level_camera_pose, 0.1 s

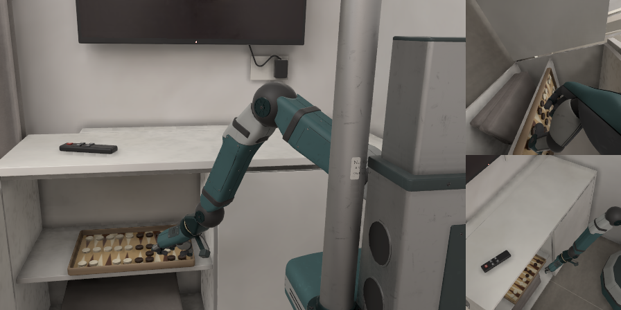R -161 632 1212, 3 82 56, -100 0 6, 21, tips 16 22 106, 17 71 107, 6 44 74. Camera 1091, 0 26 96, 100 -1 0
R460658553503582556400500506021t500500500i500500500m500500500

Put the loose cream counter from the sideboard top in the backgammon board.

R462656546503583555400500505021
